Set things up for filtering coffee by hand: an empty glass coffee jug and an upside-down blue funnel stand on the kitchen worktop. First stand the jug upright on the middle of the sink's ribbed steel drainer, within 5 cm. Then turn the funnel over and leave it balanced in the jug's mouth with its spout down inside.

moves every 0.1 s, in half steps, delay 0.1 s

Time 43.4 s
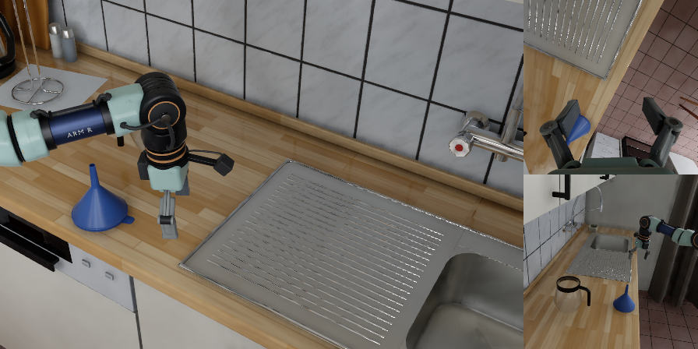C538 R470681457506600505492506400096e395622426

hold
R499498508502504500500
R498496522506510497490
R494490547512520497500
R491484573520532494486
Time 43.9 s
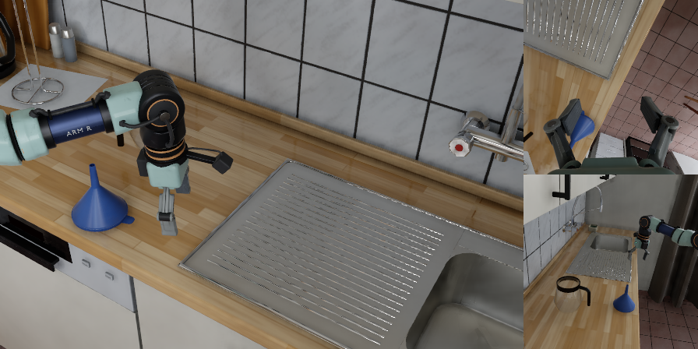C538 R470680461508599508485510402086e394622427

R489480595528540493500
R484480606532546495488
R484478608534548499500
R484476612534548501488
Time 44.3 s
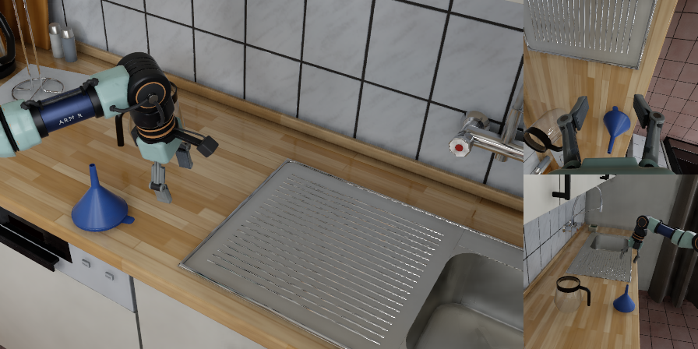C538 R466676482516596524456529415069e390623430

R484476610537546505500
R482476610539546508488
R480478608539546512500
R480480610542546516489
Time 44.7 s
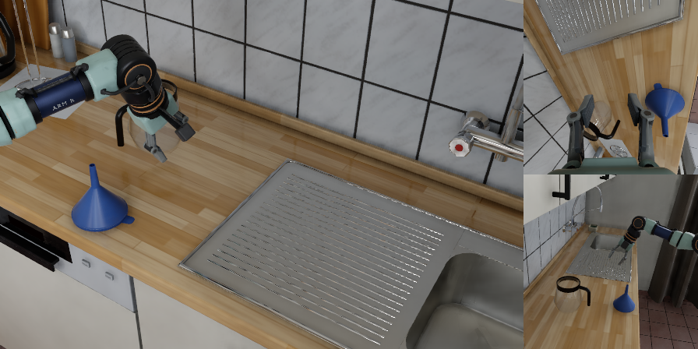C538 R462671504521588541430543443052e389623434

R478486611542546520500
R476490611542546524493
R476494609543544526500
R474496613545544530500
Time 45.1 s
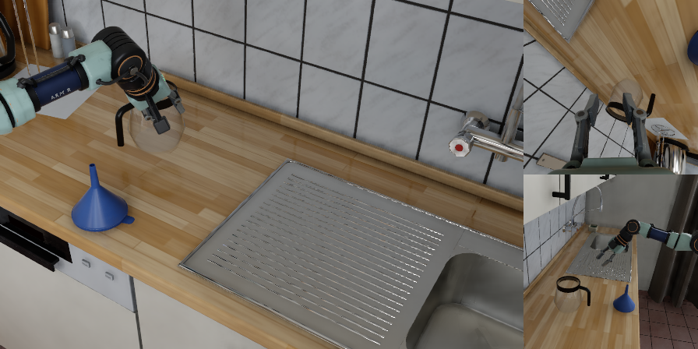C538 R457669526524578558411541482040e388621440

R474498607541540532500
R475498599539536532500
R481498578533528527500
R485498554524520520500
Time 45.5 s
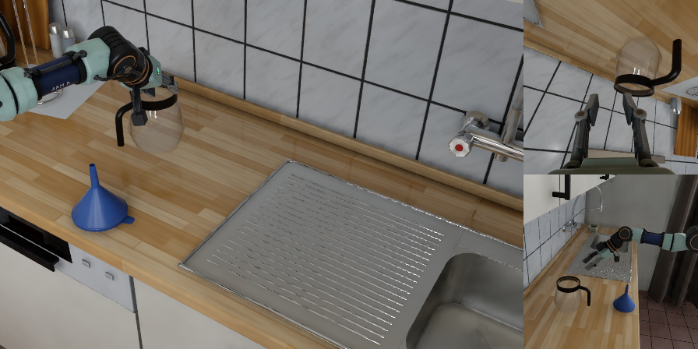C538 R452669546524567571403520514040e389618447

R493498529513512511500
R497500512
hold
R500500500
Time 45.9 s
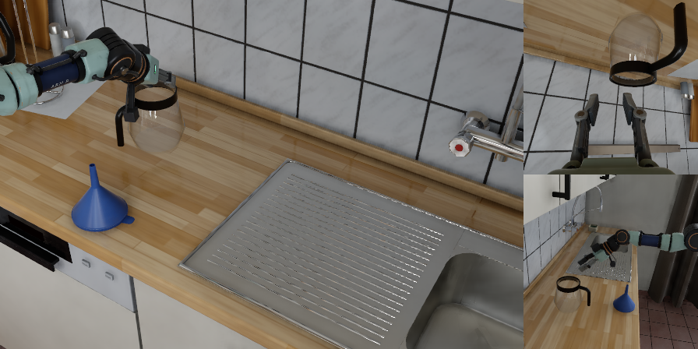C538 R451669550524564573403514520040e389617449

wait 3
Re498510498
R500498500e498518498
Re498522496
Re498524498
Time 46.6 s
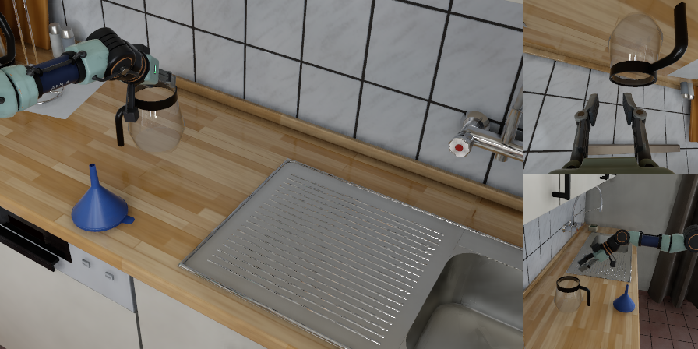C538 R451668550524564573403514520040e389620449

Re498526498
Re498530498
Re498534498
Re498538498
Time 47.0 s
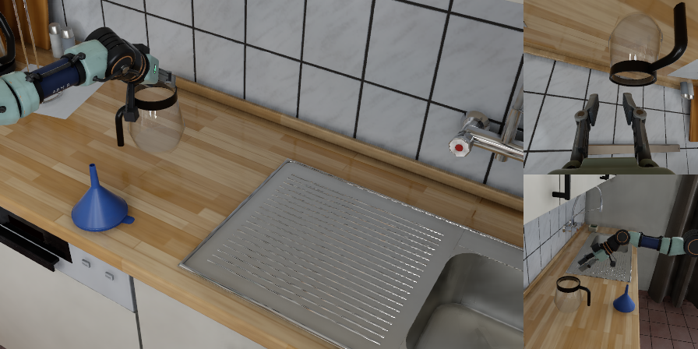C538 R451669550524564573403514520040e389626448

Re500538500
Re500540500
Re502542502
Re502542502
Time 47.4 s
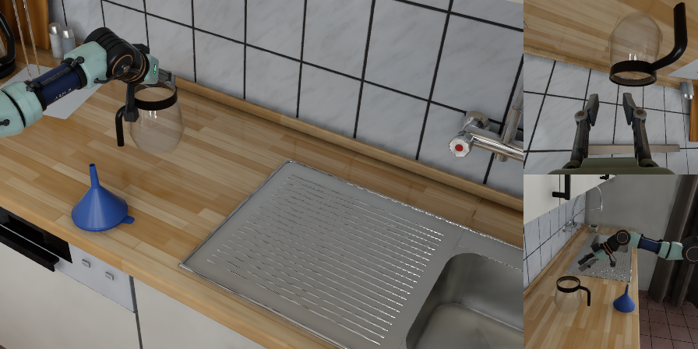C538 R451668550525564573403514520040e389634448

Re502542504
Re504540504
Re504540504
Re505538506
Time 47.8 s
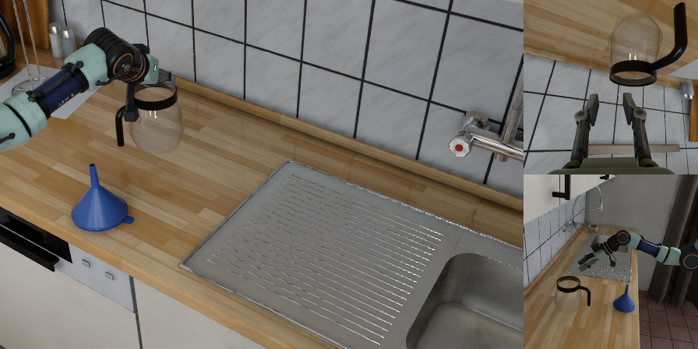C538 R451668550525564573403514520040e389643449

Re505538506
Re507538507
Re507538507
Re507538507
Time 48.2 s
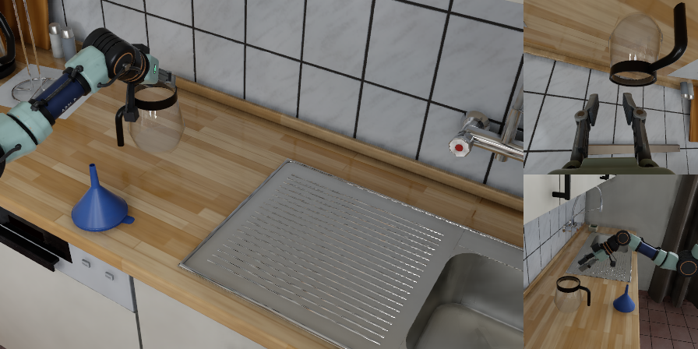C538 R451668550524564573403514520040e390651450

Re507536509
Re509536509
Re509536509
Re509536511
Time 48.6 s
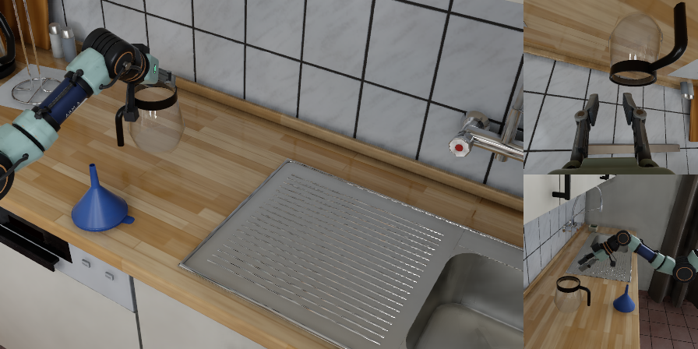C538 R451668550525564573403514520040e392658452

Re509532511
Re509528509
Re507522507
R500502502e507518505
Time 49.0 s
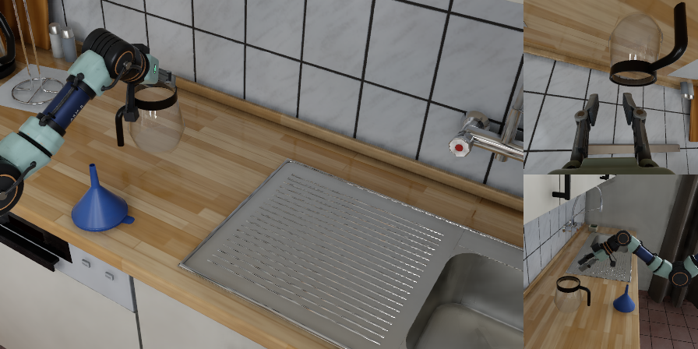C538 R451668550525564573403514520040e393664454

Re505514506
hold
Re502508502
hold
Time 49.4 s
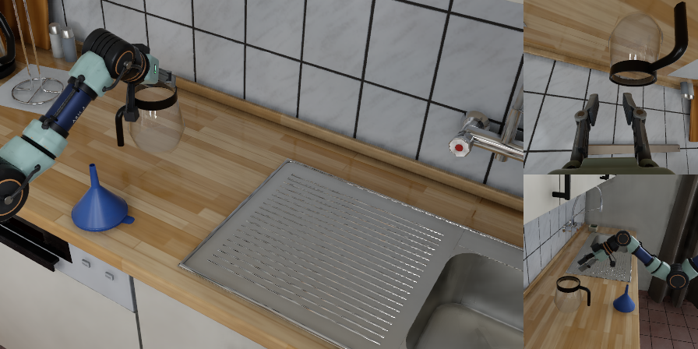C538 R451668550524564573403514520040e394666455

hold
hold
hold
R500504500
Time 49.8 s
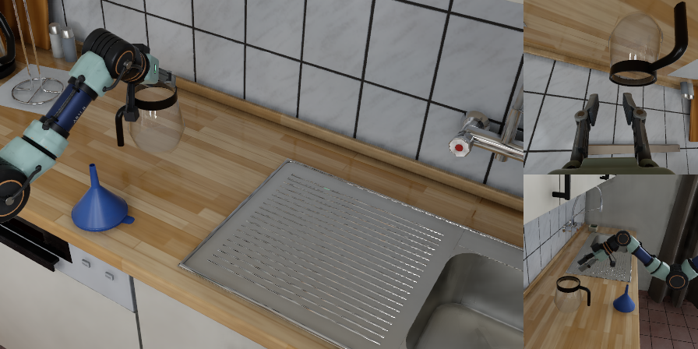C538 R451669550524564573403514520040e394667455

R503510508
R508520517
R513536533
R516548543
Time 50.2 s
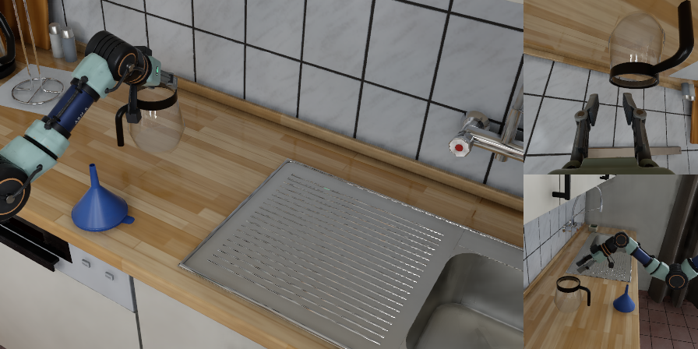C538 R452673554524564573403514520040e394665456

R514552545
R510548539
R507546535
R507542533
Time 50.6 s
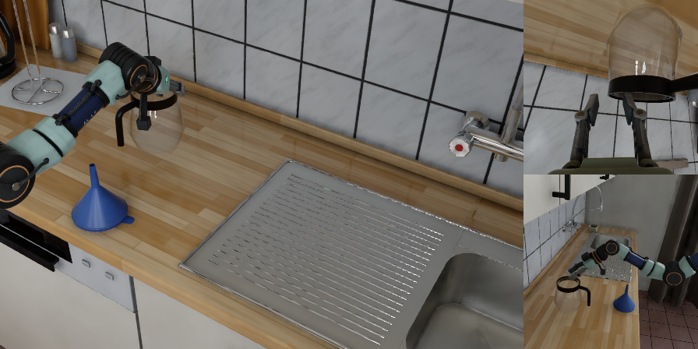C538 R455683563524564573403514520040e396662460

R507536528
R504526518
R503514508
hold
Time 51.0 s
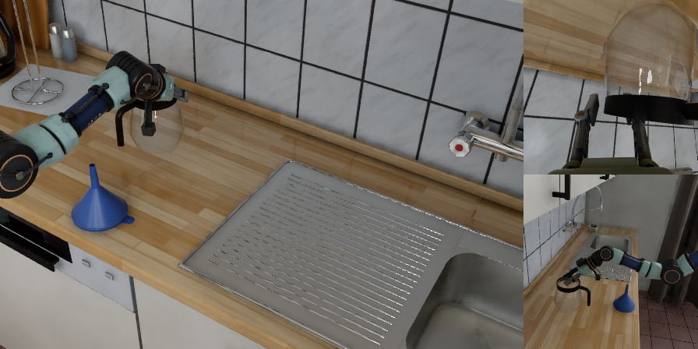C538 R455688567524564573403514520040e396660463

hold
hold
hold
R500500500500500500460
hold
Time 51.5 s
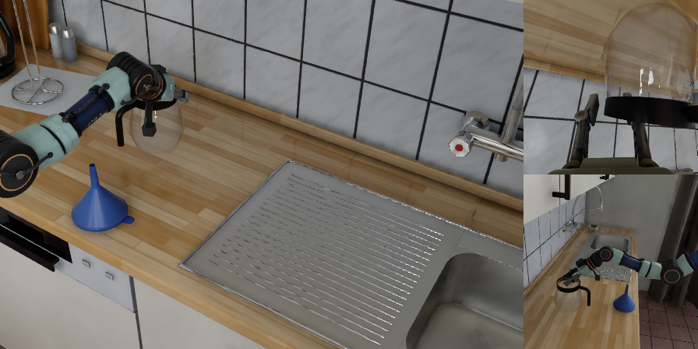C538 R456688567524564573403514520039e396660463

hold
hold
hold
hold
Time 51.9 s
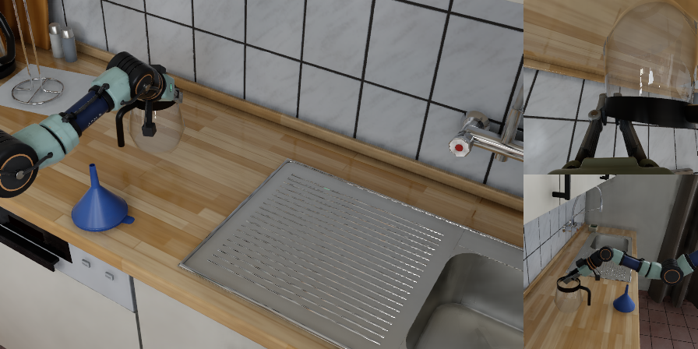C538 R456688567525564573403515520009e396660463

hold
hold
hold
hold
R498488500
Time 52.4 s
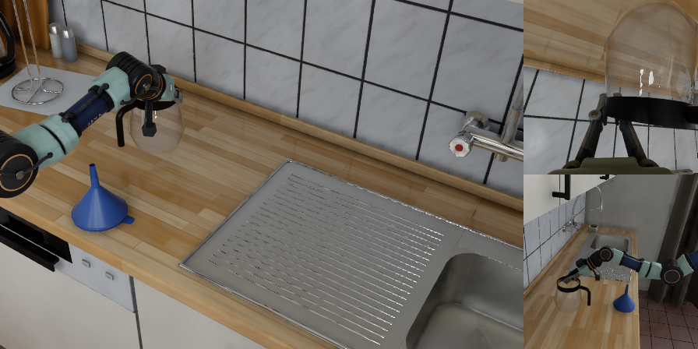C538 R456688567525564573403515520009e396660463

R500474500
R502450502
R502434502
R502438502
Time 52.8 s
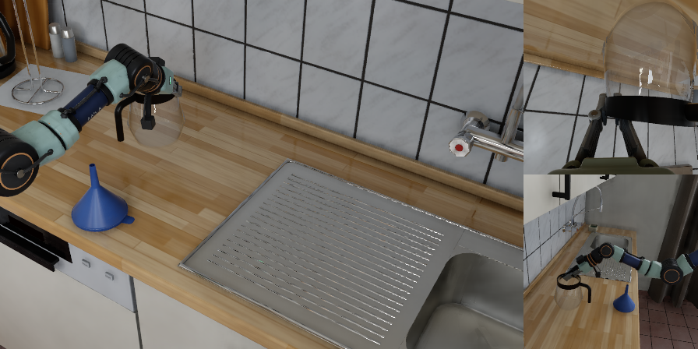C538 R455680567524564573403515520013e397659464

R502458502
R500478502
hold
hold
